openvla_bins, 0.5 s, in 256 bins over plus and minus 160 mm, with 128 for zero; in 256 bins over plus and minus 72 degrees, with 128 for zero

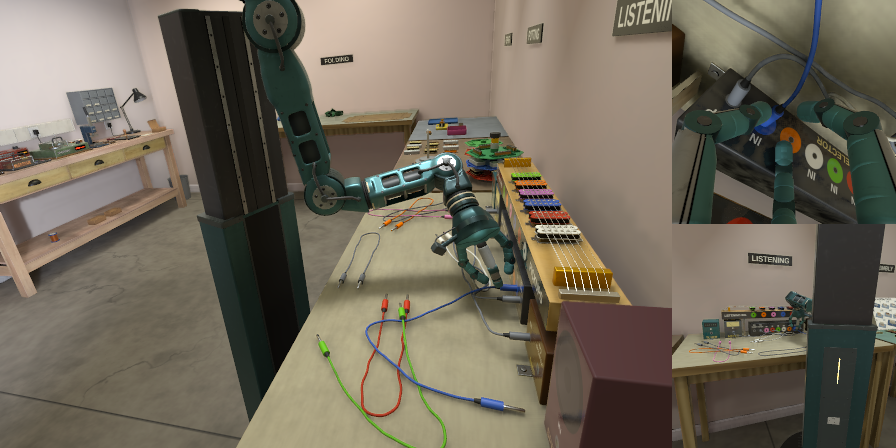R 332 109 818, 45 87 19, 14 -29 95, 37, tips 0 -22 152, 20 11 153, -31 18 155. Base. Camera 505, -10 -92 -38

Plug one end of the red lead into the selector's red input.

88 109 123 158 177 137 50 128 128 128 128 128 128 139 122 125 128 128 128
